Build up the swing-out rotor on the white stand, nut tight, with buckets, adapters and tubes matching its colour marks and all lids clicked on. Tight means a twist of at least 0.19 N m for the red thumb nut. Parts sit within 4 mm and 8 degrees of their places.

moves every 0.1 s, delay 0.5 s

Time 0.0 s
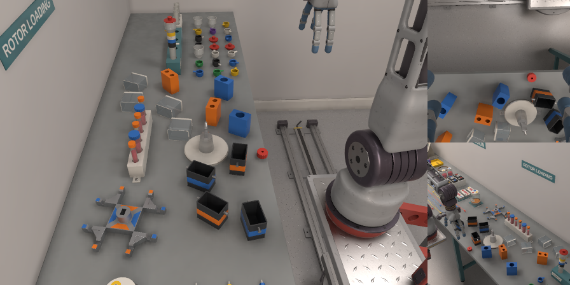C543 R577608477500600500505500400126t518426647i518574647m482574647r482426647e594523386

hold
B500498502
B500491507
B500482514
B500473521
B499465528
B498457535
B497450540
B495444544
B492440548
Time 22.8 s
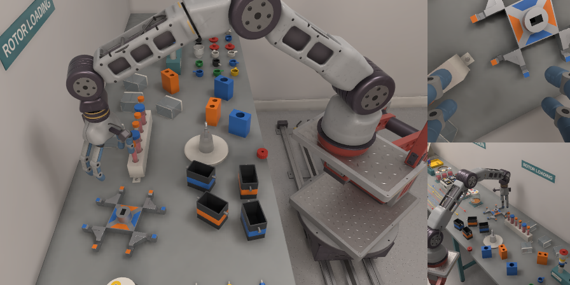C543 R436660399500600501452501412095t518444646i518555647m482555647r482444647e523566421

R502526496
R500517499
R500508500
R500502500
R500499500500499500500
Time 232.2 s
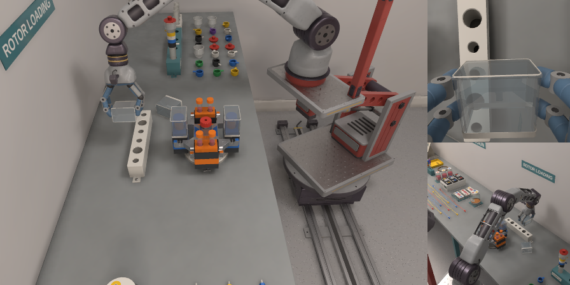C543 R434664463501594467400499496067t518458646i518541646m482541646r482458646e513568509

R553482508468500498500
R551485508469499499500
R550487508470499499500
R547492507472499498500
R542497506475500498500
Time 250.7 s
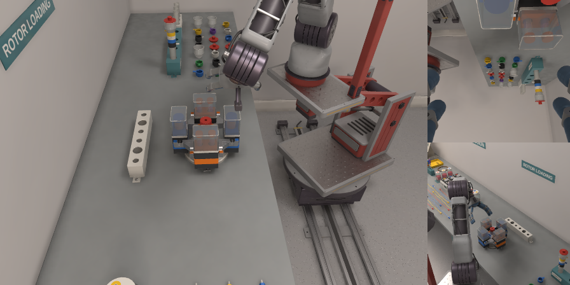C543 R517630449496565576400499495120t518432646i518568647m482568647r482432647e562548476

hold
hold
hold
hold
hold
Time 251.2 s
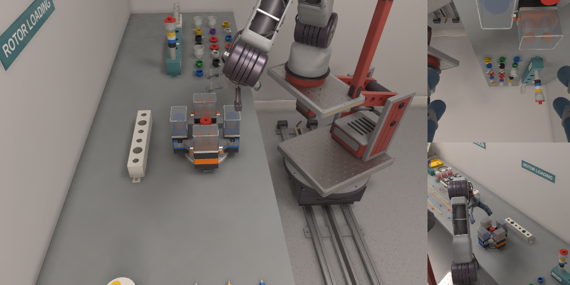C543 R517630449496565576400499495120t518432646i518568647m482568647r482432647e562548476

hold
hold
hold
hold
hold
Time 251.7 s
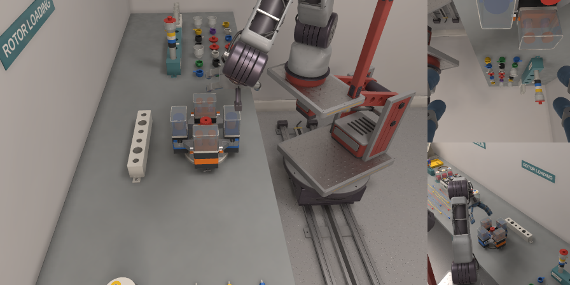C543 R517630449496565576400499495120t518432646i518568647m482568647r482432647e562548476

done
